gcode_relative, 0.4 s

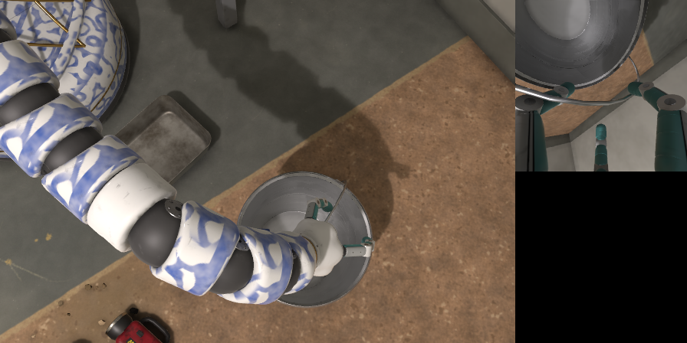R 893 -376 371, 44 38 -81, 39 74 55, 86, tips 0 -51 147, 45 26 147, -44 25 147. Camera 778 -511 1147, -6 28 -96, 98 19 0

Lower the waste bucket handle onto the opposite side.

G91 G1 X-3.4 Y-54.0 Z-9.4 A2.8 B-7.0 C-5.7 S85.9
